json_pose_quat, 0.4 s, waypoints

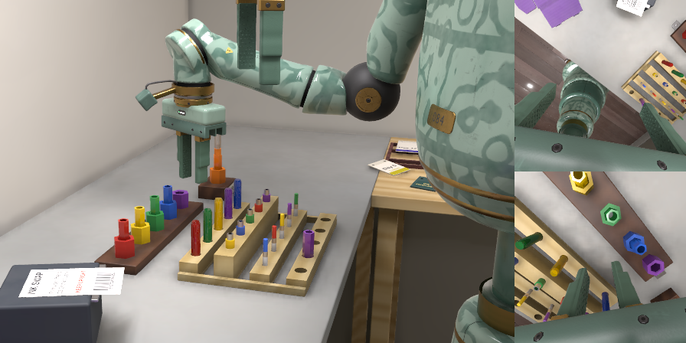R 371 -426 908, 0 -1 -100, 56 -83 1, 30. L 346 -42 1139, 0 0 -100, 0 -100 0, 110. Base. Camera 506 709 1238, -20 -94 -28, -98 21 2
{"right": {"position": [0.371, -0.426, 0.908], "rotation": [0.005, 0.957, 0.291, 0.001], "gripper": 0.030}, "left": {"position": [0.346, -0.042, 1.139], "rotation": [0.000, -1.000, 0.000, 0.001], "gripper": 0.110}, "base": [0.000, 0.000, 0.000]}

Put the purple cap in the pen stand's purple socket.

{"right": {"position": [0.267, -0.302, 0.901], "rotation": [0.000, 0.957, 0.291, -0.001]}, "left": {"rotation": [0.000, -1.000, 0.000, 0.000]}}
